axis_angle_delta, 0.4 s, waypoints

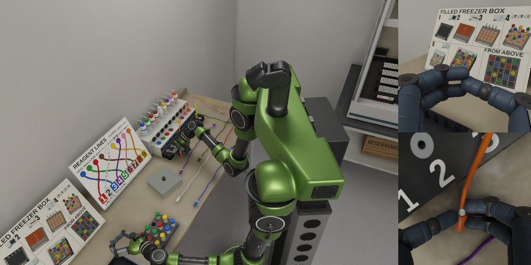R 431 -553 807, 19 -13 -97, -86 -50 -10, 5, tips 0 -15 128, 12 7 130, -12 6 130. L 689 91 953, 100 -9 -2, -9 -99 -7, 0, tips 0 5 128, 12 -4 131, -12 -4 131. Base. Camera 234 731 2121, 4 -75 -67, -100 1 -7

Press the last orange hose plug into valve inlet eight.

right position: 0.0 0.0 3.9; gripper: 0.0; thumb: 0.0 1.8 -1.3; index: 0.0 -1.6 -1.0; middle: 0.0 -1.5 -1.0
left position: 0.0 0.0 0.0; thumb: 0.0 0.1 0.0; index: 0.0 0.1 0.0; middle: 0.0 0.1 0.0
base: 0.0 0.0 0.0
